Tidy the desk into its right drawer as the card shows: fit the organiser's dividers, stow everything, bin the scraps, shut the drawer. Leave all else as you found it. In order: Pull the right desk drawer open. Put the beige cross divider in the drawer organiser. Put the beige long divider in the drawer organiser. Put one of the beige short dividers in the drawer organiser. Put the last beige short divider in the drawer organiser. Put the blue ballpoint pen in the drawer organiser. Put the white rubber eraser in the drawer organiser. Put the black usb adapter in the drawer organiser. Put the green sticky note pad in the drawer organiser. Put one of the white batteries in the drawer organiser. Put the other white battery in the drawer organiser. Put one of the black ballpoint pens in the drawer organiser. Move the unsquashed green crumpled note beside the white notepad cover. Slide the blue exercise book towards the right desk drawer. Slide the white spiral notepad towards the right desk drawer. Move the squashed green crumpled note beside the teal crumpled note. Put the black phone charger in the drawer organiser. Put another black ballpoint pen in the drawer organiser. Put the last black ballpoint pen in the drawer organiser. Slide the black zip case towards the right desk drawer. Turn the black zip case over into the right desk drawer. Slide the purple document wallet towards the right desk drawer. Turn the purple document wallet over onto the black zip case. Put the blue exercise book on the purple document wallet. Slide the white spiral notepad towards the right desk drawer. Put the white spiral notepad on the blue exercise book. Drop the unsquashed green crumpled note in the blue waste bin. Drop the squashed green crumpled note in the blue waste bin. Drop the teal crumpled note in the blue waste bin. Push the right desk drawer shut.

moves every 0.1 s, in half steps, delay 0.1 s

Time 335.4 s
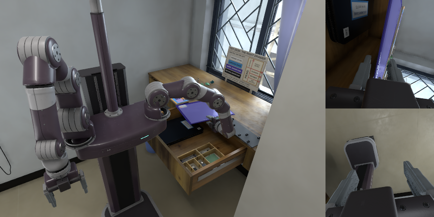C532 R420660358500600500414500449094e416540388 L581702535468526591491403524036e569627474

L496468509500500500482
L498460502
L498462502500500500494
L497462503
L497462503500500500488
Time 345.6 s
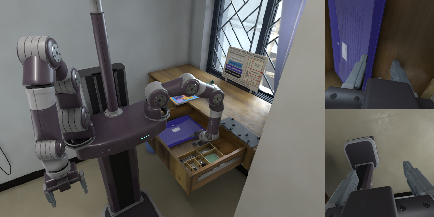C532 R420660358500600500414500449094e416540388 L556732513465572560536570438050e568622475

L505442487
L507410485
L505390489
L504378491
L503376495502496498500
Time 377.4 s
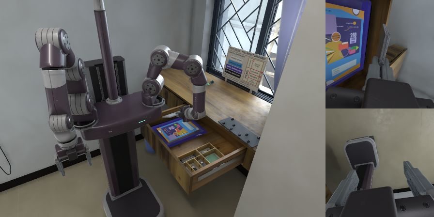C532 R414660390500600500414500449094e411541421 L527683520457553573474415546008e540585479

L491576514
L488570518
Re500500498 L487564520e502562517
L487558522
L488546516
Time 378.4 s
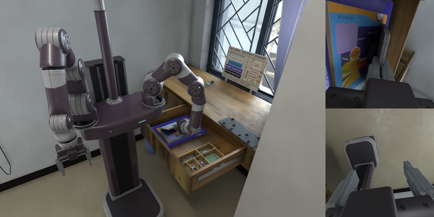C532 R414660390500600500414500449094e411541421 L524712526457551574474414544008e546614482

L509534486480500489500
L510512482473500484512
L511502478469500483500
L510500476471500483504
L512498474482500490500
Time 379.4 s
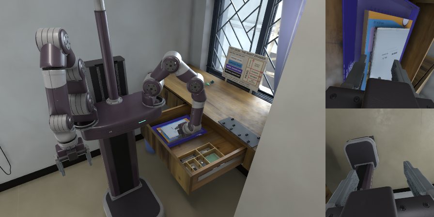C532 R414660390500600500414500449094e411541421 L529718517466572560464431562053e544608482

L503472495
L509442488
L510410484
L514390485500504502500
L539396490499526504500
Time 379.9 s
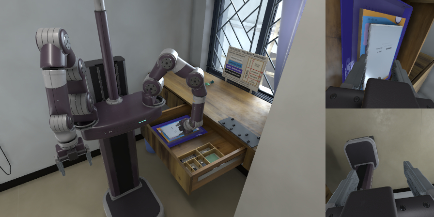C532 R414660390500600500414500449094e411541421 L531708514466573560464431563053e543597480

L571416496498552508500
L604446495499576512500
L623472491501592515540
L632484477503598515540
Re500500498 L636482463507600514535e489500483
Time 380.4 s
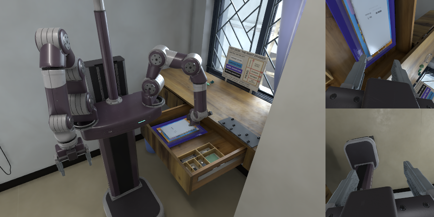C532 R414660390500600500414500449094e411541421 L551689512495572569505431572059e537581476

L633476446513602513500
L627472430516602510500
L619470412518602510500
L607472399521600509500
L595474382523602509500
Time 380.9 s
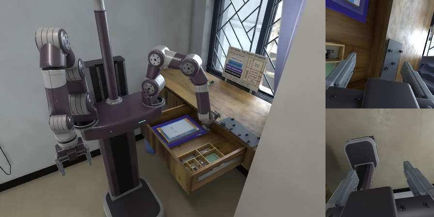C532 R414660390500600500414500449094e411541421 L585683497546567558565430530094e536580471

L581476371523602507500
L564476365525600506500
L546476361530598505500
L530474359533598499500
L516476360535598498500
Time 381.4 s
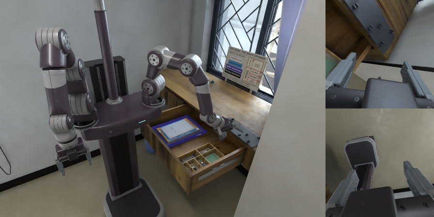C532 R414660390500600500414500449094e411541421 L605677464576562517562438451094e534579467

L500480365538596496500
L484486371540596497500
L460502386543594502500
L442516405548592507500
L425528425550588515500e492492488
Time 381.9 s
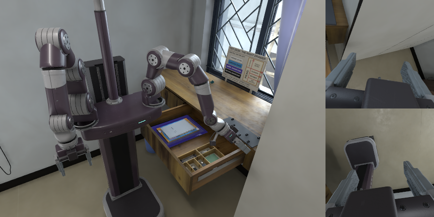C532 R414660390500600500414500449094e411541421 L603674430572564474495467406094e532577463

L414536445553582520500e489490483
L424528472543560520500e491490484
Re500498498 L435520489532540522500e500486482
Re500500502 L443516497528528521500e514476473
L444516502527526518500
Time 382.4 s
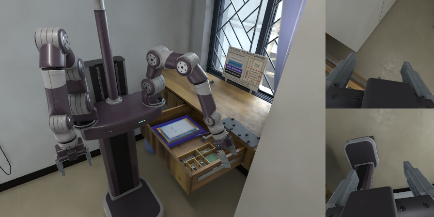C532 R414660390500600500414500449094e411540420 L585681418541585468442498419094e530574459

L449514501525526518500
L456508502521518517500
L462502506515510516500
L467500511511506513500
L467500511511506513500
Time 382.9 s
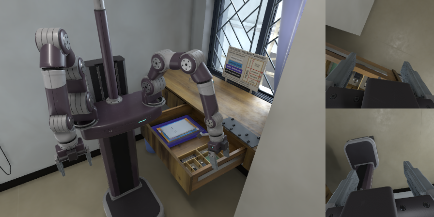C532 R414660390500600500414500449094e411541420 L573684418523595481428503430094e534569452

L468498507511506513500
L468498507511506513500
L470498507511506513500
L470496507511506513500
L472496508511506513500
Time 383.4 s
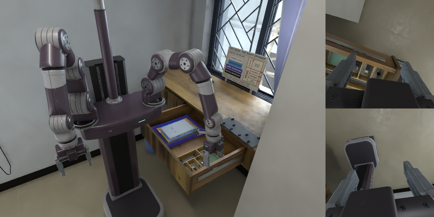C532 R414660390500600500414500449094e411541420 L565684420511599490424502435094e532568450

L469498509511506513500
L469498511511506513500
L478498507
L491498504
hold
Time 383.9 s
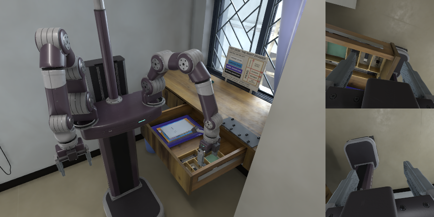C532 R414660390500600500414500449094e411541420 L558684422501600499421500439094e531568448

hold
hold
B497503504
B491510515
B482519529
L502498509500500502500 B473528542
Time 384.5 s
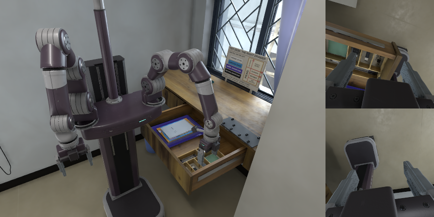C532 R416661390500600500415500447094e412541422 L559684426501600500422501437094e532567452

B466535553
B459541562
B455544568
B453545572
B453545572
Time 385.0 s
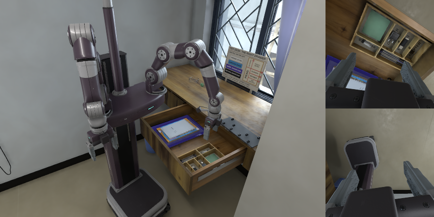C532 R440660414500600500427500432094e429540444 L573684477500600500436500423094e541567497

B455544569
B458541564
B464536556
B472529544
B481521531
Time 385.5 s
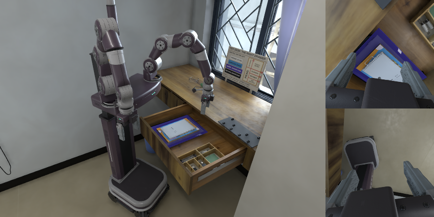C532 R461660447500600499446499416094e444541472 L575684540500600499457499410094e540568551

B489511517
B498506509
B505510513
B510521526
B513532541
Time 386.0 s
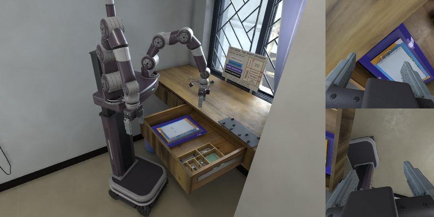C532 R467660456501600500452500412094e449541481 L574683557501600500464500407094e539568567

B516543554
B519551564
B521556570
B522558574
B521557574
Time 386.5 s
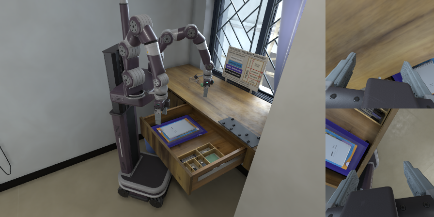C532 R504660480500600500471500404094e481540501 L588684601500600500483500401094e551568603

L494496501 B520556572
B519551565
B517545557
B514535544
B509523530
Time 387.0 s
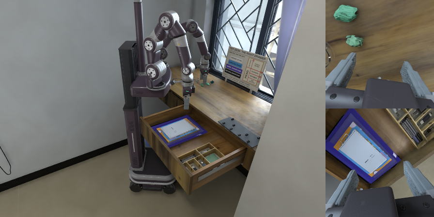C532 R540660518500600499495499400094e512540531 L592684655500600499508499400094e555567647

B505511515
hold
hold
hold
hold
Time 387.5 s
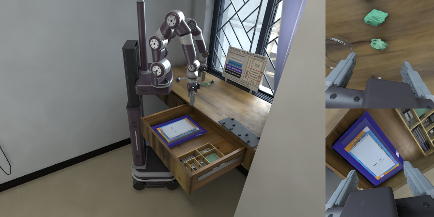C532 R546660526500600500501500400094e519541539 L590684666500600500513500401094e555567657

hold
hold
hold
hold
L510522502500474500492
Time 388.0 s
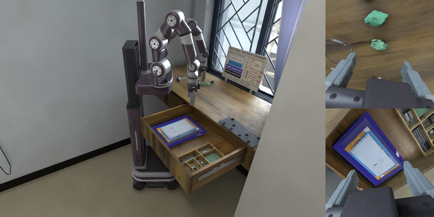C532 R547660527500600500501500400094e519541539 L591684667500600500514500401094e555568657

L523548507500452500500
L519558508500460500500
L509554504500480500500
L500552500
L498550500
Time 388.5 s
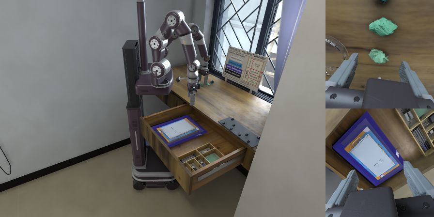C532 R547660526500600500501500400094e519541539 L595695668499600500538500408086e561577659

L496534499
L498516500
hold
L500500500502500498460
L500498500502500498460
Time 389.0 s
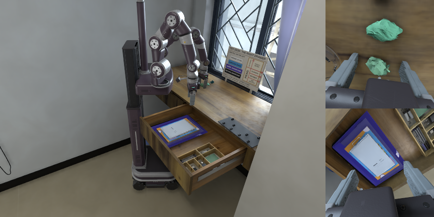C532 R547660526500600500501500400094e518541539 L594703668500600500539500408086e564584660

L498498500500500500460
L498498500500500500472
hold
L498498500
hold
